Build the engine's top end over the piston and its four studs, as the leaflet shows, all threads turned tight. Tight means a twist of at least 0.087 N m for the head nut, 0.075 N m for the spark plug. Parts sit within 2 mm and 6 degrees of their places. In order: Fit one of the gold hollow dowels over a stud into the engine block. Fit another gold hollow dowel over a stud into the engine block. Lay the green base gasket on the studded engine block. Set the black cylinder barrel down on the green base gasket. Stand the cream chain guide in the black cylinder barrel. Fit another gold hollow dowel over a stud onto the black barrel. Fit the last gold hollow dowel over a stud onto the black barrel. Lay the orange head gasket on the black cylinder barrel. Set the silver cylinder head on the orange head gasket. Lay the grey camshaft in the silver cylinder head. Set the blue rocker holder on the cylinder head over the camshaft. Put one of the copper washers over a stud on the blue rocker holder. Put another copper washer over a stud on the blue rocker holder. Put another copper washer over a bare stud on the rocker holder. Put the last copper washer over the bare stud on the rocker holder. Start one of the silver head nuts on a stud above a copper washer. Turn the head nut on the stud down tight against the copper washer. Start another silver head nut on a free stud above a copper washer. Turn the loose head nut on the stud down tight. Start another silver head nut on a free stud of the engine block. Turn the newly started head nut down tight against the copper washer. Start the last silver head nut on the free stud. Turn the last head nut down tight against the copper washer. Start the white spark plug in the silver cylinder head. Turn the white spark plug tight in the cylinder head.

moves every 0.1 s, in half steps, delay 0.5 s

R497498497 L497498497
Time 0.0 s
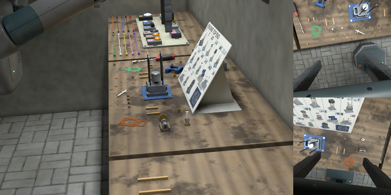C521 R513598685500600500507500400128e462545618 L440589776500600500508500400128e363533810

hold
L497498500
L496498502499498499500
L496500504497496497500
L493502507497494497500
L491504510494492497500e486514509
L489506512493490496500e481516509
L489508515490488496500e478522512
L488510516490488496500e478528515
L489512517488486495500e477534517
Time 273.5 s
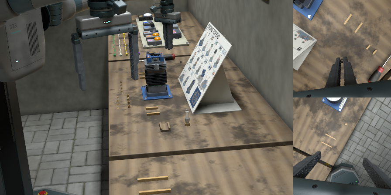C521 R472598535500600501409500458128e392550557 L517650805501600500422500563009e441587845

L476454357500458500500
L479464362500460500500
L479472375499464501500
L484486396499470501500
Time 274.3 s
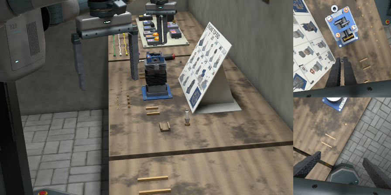C521 R472598535500600501409500458128e392550556 L510632759500600501402500519009e466586828

hold
hold
hold
hold
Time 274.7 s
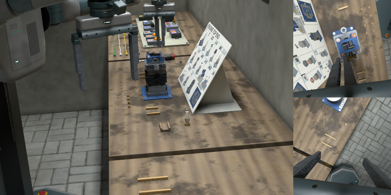C521 R472598535500600501409500458128e392550556 L507631744500600501400499504009e474586818

hold
L499498501
L497500503
hold
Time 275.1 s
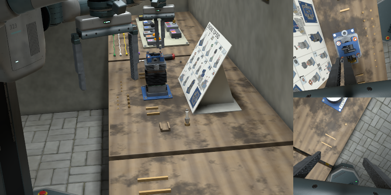C521 R472598535500600501409500458128e392550556 L507632742500600500400500502009e475586818

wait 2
L496498502
L496500502
L496502502
L496506502
L496508502
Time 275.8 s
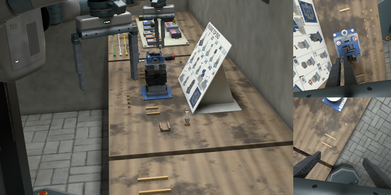C521 R472598535500600501409500458128e392550556 L507632742500600500400500502009e474587818

L497508500
L497508500
L497508500
L497506500
hold
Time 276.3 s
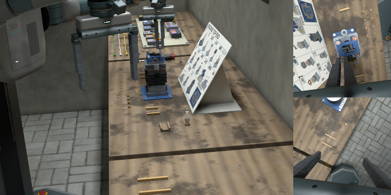C521 R472598535500600501409500458128e392550556 L507633743500600500400500502009e474587818

hold
hold
L497500500500546500500
L497500500500592500500
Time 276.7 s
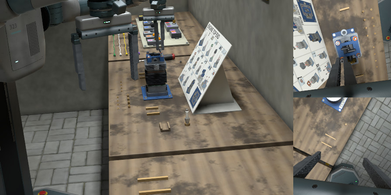C521 R472598535500600501409500458128e392550556 L506634743500600500400500502009e474587819

L497500500500628500500e505502494
L497500500500640500500
L497500500500642500500
L497500500500642500500
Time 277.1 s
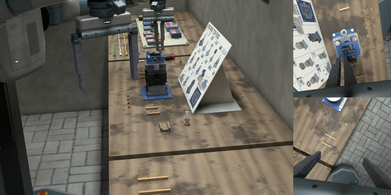C521 R472598535500600501409500458128e392550556 L506635742500600500400500503009e474588819

L497500500500642500500e504502496
L497500500500644500500
L497500500500644500500
L497500500500644500500
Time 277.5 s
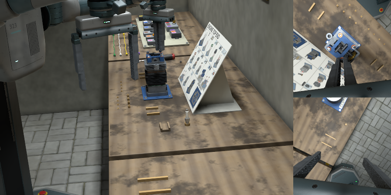C521 R472598535500600501409500458128e392550556 L506635742500600500425500566009e474588819

L497500500500642500500
Re506502505 L497500500500642500500e501500499
L497498500500644500500
L497498500500644500500
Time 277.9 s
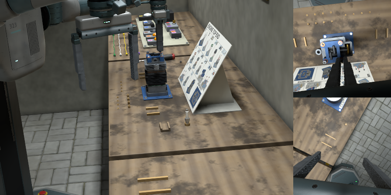C521 R472598535500600501409500458128e392550556 L506635743500600500498500600009e474588818

L497498500500644500500
L497498500500642500500
L497498500500642500500
L497498500500644500500e503502497
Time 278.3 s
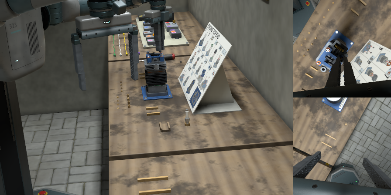C521 R472598535500600501409500458128e392550556 L506635743500600500572500570009e474589818

L497498500500644500500
L499498501500644500500
L499498501500642500500
L499498501500642500500
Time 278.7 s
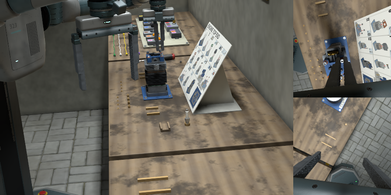C521 R472598535500600501409500458128e392550556 L506635743500600500600500494009e474589818

L499498501500642500500e504502496
L499498501500644500500
L499498501500644500500
L499498501501644499500
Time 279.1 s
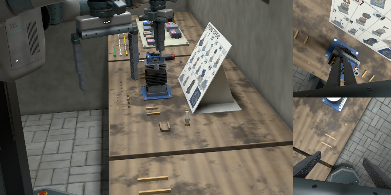C521 R472598535500600501409500458128e392549556 L506635743500600500563500422009e474590818

L499498501501642499500
L499498501501610499500e505498494
L499498501500566500500
hold
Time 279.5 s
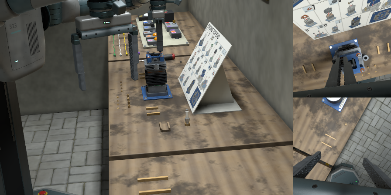C521 R472598535500600501409500458128e392550556 L506635742500600499496499400009e474590818

hold
hold
hold
L499498501501498499510
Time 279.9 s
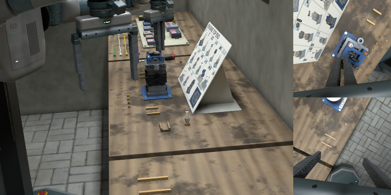C521 R472598535500600501409500458128e392550556 L506635742499600500423500436009e475591818

L499498501501498499508
hold
hold
L496498499500486500500e503494497
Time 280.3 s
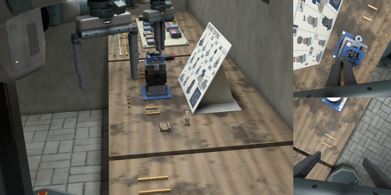C521 R472598535500600501409500458128e392550557 L506635742499600500419499442009e474591818

L497498500500446500500e501486501
L497498500500402500500
L497500500499372499500
L497500500499360499500e501496501
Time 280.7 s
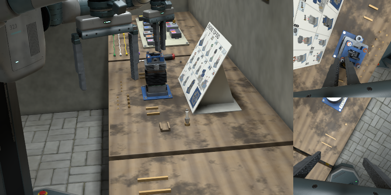C521 R472598535500600501409500458128e392550557 L507635743500600500419500441017e474590818

L497500500500356500500
L497498500500356500500
L497498500499356501500
Re507504504 L497500500500356500500e501494499
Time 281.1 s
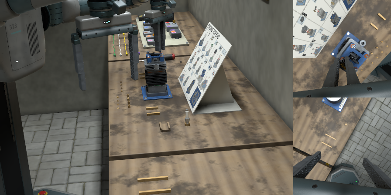C521 R472598535500600501409500458128e392550556 L507635743500600500436500423017e474589818

L497500500500356500500
L499498499500356500500
L499498499499356499500
L499498499499356499500
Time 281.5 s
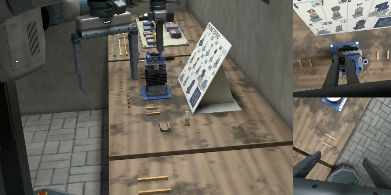C521 R472598535500600501409500458128e392550556 L507635743500600500512500401017e474588819

L497500500500356500500e501496496
L497500500500356500500
L497500500500356500500
L497498500500356500500
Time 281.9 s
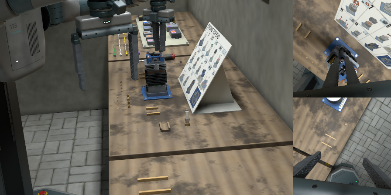C521 R472598535500600501409500458128e392550556 L506635743500600500587500450017e474587819

L497498500500356500500
L497498500500356500500e501496499
L497500500500356500500
L497498500500356500500
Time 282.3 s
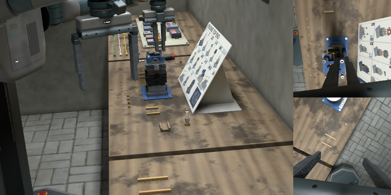C521 R472598535500600501409500458128e392550556 L506636743500600500595500531017e474587819

L497500500500356500500
L497498500500356500500
L497500500500356500500e503494494
L497500500500356500500
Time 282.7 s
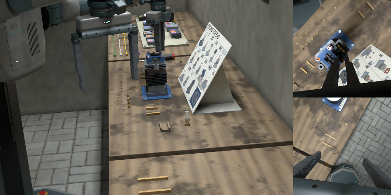C521 R472598535500600501409500458128e392550556 L506636743500600500541500591017e474587819

L497498500500364500500
L499498499500402500500
L500498500500446500483
hold
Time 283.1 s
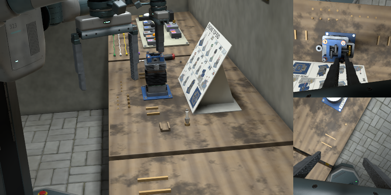C521 R472598535500600501409500458128e392550556 L506636743500600500461500592017e473587819

hold
hold
L497498500500508500500
L497498500501546499500
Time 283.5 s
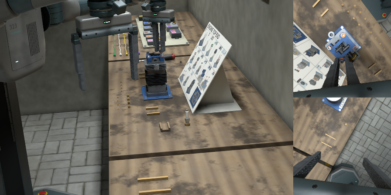C521 R472598535500600501409500458128e392550556 L506636743500600500411500545013e473586819

L497498500501592499500
L499498501500626500500e503502497
L499498501500638500500
L499498501500642500500
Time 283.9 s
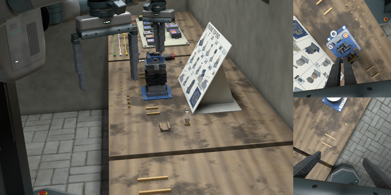C521 R472598535500600501409500458128e392550556 L506636742500600500409500541009e473586819

L499498501500642500500
L499498501500644500500e501500499
L497498500500644500500
L497498500499644499500
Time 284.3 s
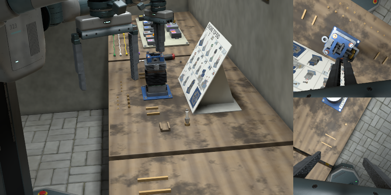C521 R472598535500600501409500458128e392550556 L506636742500600500440500580009e474586819

L497498500499644499500
L497498500500644500500
L497498500500644500500e504502493
L497500500500644500500
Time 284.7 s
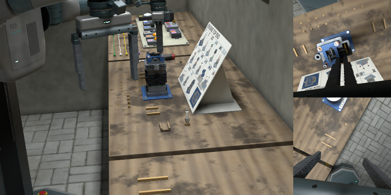C521 R472598535500600501409500458128e392550556 L506636743500600500518500598009e474587819

L497500500500644500500
L497500500500644500500
L497500500500644500500e504504498
L497500500500644500500
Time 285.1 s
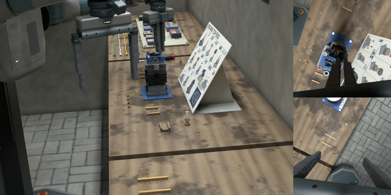C521 R472598535500600501409500458128e392550556 L506636743500600500585500553009e474587819

L497500500500644500500
L497500500500644500500
Re509504505 L497500500500644500500e503500497
L497500500500644500500
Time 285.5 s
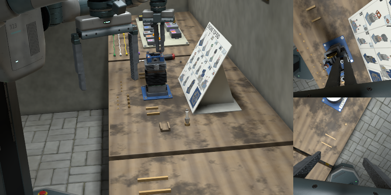C521 R472598535500600501409500458128e392550556 L506636743500600500599500483009e474588819

L497500500500644500500
L497500500500644500500
L497500500500644500500
L497500500500640500500
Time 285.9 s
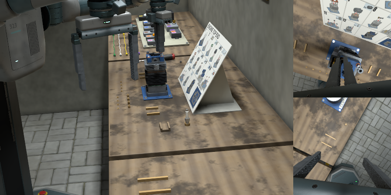C521 R472598535500600501409500458128e392550556 L506636743500600500545500411009e474588819

L497500500500606500500e504498498
L497500500500562500500
hold
hold
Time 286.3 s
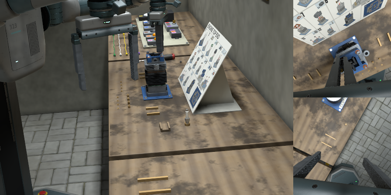C521 R472598535500600501409500458128e392550556 L506636742500600500475500403009e474589819

hold
hold
L497500500500500500510
L497500500500500500508
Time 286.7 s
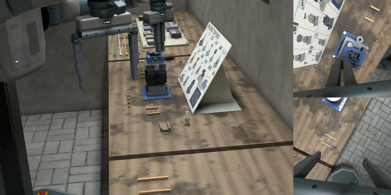C521 R472598535500600501409500458128e392550556 L506636742500600500420500440009e474589819

hold
hold
L497496500500482500500
L497496500500440500500
L499496501500396500500
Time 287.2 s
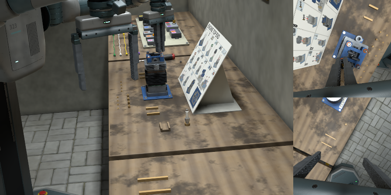C521 R472598535500600501409500458128e392550556 L506636743500600500419500441019e474588819

L497498500500370500500
L497498500500360500500
L499498499500358500500
L499498499500356500500e503496500
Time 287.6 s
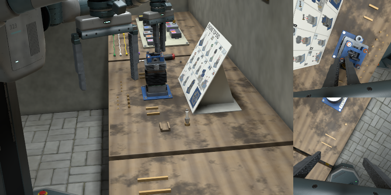C521 R472598535500600501409500458128e392550556 L506637743500600500419500441017e474588819

L499498499500356500500
L497498500500356500500
L497498500500356500500
L499498501500356500500
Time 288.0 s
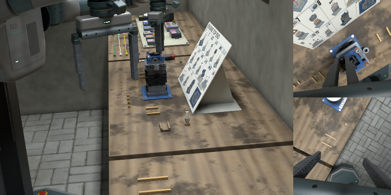C521 R472598535500600501409500458128e392550556 L506636743500600500473500404017e474589819

Re509504505 L499498501500356500500e501494499
L497498500500356500500
L497498500500356500500
L497498500500356500500
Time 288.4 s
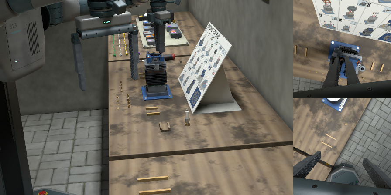C521 R472598535500600501409500458128e392550556 L506636742500600500553500415017e474588819

L497498500500356500500
L497498500500356500500e503496494
L497498500500356500500
L497498500501356499500
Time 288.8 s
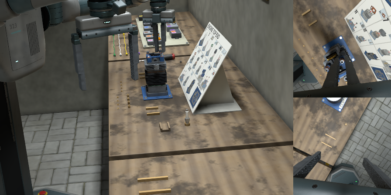C521 R472598535500600501409500458128e392550556 L507637743500600500598500482017e474588819

L497498500501356499500
L497498500500356500500e504494493
L499498499500356500500
L499498501500356500500
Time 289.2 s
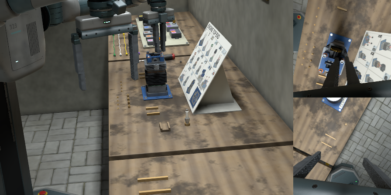C521 R472598535500600501409500458128e392550556 L506637743500600500586500552017e474587819

L497498500500356500500
L497498500500356500500
L497498500500366500500e501496499
L497498500500406500500
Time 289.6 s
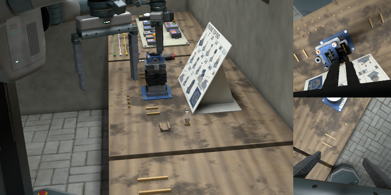C521 R472598535500600501409500458128e392550557 L506637743500600500509500600017e474587819

L499498499500450500483
hold
hold
hold
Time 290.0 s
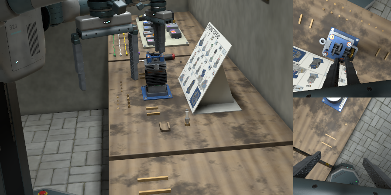C521 R472598535500600501409500458128e392550557 L506637743500600500441500581017e473586819

L497498500500510500500
L497498500500552500500
L497498500501594499500
L497498500501626499500
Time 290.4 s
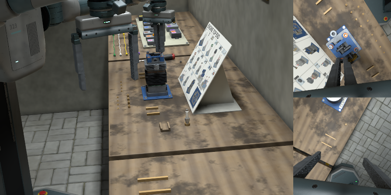C521 R472598535500600501409500458128e392550557 L506637743500600500409500541009e473586819

L497498500500638500500
L497498500500644500500e501500499
L497498500500644500500
L497498500500644500500
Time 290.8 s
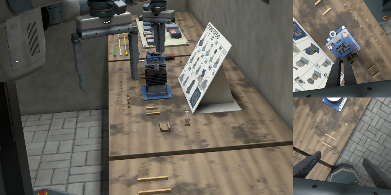C521 R472598535500600501409500458128e392550557 L506637743499600500412500547009e473586819

L497498500500644500500
L497498500500644500500
L497498500500644500500e501504499
L497498500500644500500
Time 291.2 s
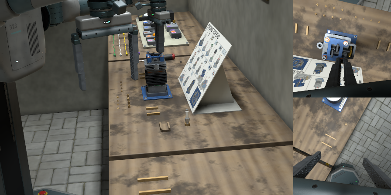C521 R472598535500600501409500458128e392550556 L506637743500600500468500595009e474587819

L497498500500644500500
L497498500500644500500
Re509504505 L497498500500644500500e503500497
L497498500500644500500
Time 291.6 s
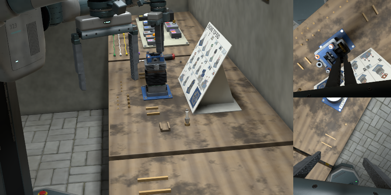C521 R472598535500600501409500458128e392550556 L506637742500600500549500587009e474587819

L497498500500644500500
L499498501500644500500
L499498501500644500500
L499498501500644500500e506502497
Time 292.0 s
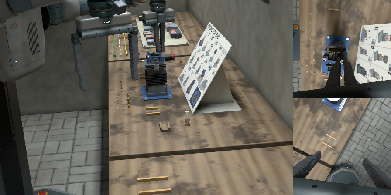C521 R472598535500600501409500458128e392550556 L506637742500600500597500523009e474588819

L499498501500644500500
L497498500500644500500
L497498500500644500500
L497498500500644500500e506500497
